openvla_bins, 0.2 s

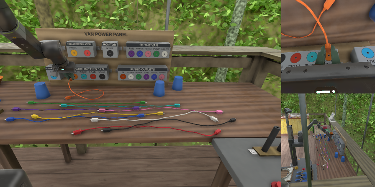R -424 -96 897, -3 52 86, -100 0 -4, 13. Base. Camera 443, 2 -89 -46

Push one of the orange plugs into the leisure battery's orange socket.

129 125 133 128 128 128 0 128 128 128
